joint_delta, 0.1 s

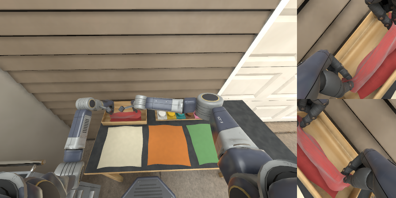R joints 6 75 -98 74 44 -57 64, 555 74 91, 0 0 -100, 94 33 0, 0, tips 9 48 124, 22 53 126, 6 46 62, -10 43 56, -22 42 51. L joints 41 32 -40 87 33 -76 -17, 559 246 88, 0 0 -100, -94 35 0, 0, tips 15 -35 125, 17 -50 125, 7 -45 63, -10 -43 56, -22 -42 51. Torso joints 610. Base. Camera 115 -2 673, 70 -3 -72, -4 -100 0

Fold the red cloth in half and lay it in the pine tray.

R501501501504500497501500t508516495i498484494m500499501r500500500l501499501 L501500500501501497499500t502484495i503516493m500501501r499500501l501501500 B500500500
